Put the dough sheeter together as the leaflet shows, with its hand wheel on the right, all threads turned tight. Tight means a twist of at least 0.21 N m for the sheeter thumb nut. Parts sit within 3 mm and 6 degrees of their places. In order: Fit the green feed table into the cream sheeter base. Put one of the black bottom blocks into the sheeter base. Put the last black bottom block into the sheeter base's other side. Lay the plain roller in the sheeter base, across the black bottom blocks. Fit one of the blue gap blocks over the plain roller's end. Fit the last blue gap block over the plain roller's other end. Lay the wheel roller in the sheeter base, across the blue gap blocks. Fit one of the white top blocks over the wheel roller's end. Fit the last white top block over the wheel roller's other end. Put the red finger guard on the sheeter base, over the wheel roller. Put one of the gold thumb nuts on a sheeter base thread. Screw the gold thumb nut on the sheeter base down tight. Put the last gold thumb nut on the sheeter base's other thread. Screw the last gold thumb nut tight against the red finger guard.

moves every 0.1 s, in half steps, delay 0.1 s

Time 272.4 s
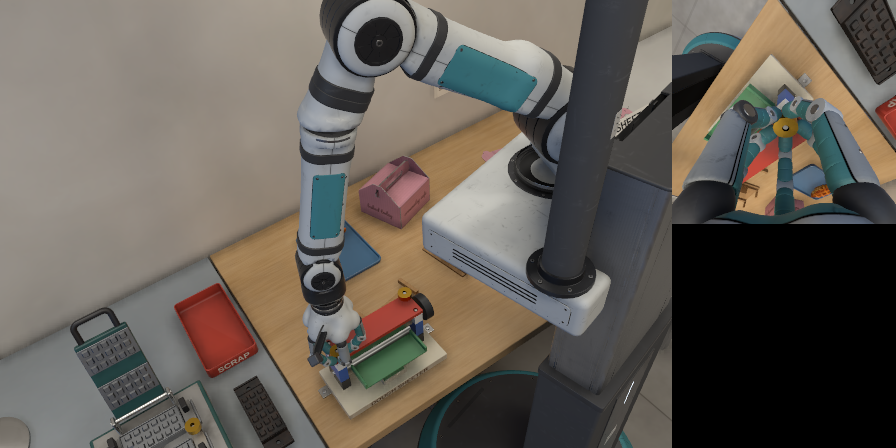C543 R470735409500600500462500593022t500482646i517488646m515514646r491515645l483498646e501575416

R502498500500500500500
Rt501521487i478529478m471483479r509475483l530489481
hold
Rt501521487m471483479l531487481
R502498500500500500500
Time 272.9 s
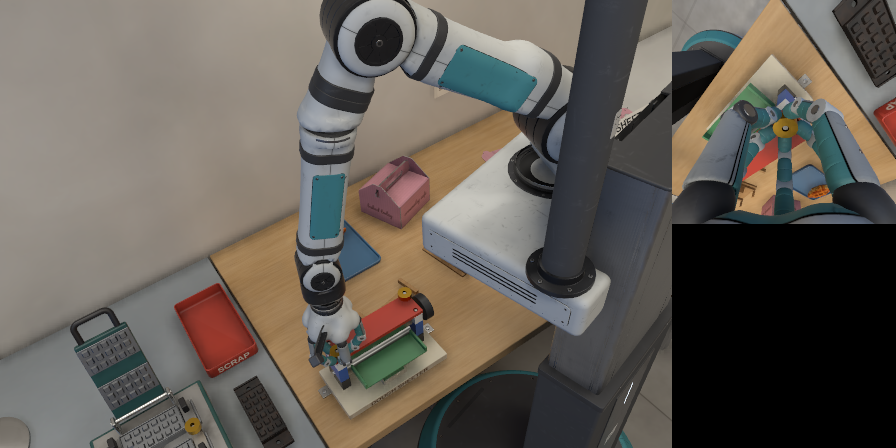C543 R470735409500600500461500592022t500482646i517489646m515514646r490515646l482497646e501575416

Rt501520488m470484479r510474483
Rt501520488r510474482l528496482
Rt501517490i481525482m474481479r511472481l519521483
Rl518521483
Rt500511494i484516488m481484486r510480488l514514489
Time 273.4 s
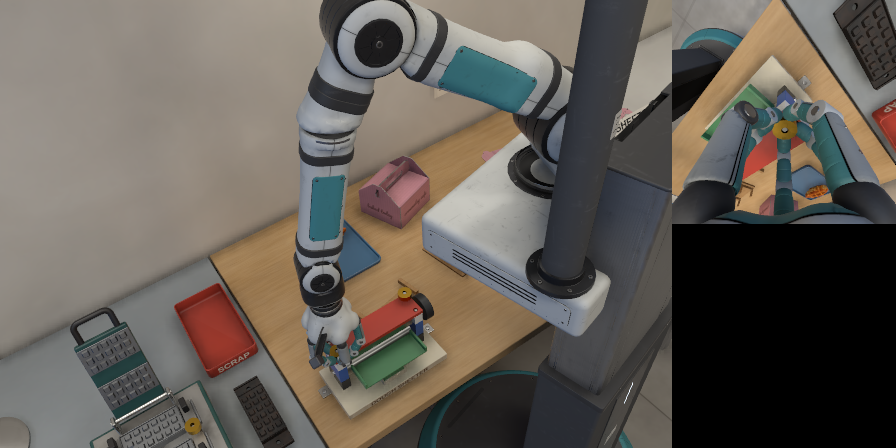C543 R470735408500600500459500591022t500483646i515491646m513516647r488517646l489486644e501575416

Rt500502498i496505497m494495497r503493497l504503497
Rt500498500i500499500m499500500r500499500l499498500
Ri501500500m499501500r499500500l498498500
Rt500499500m499501500
Ri501502499m499502499r499501499
Rt500497500i503502499m500503499r497503500l497499500
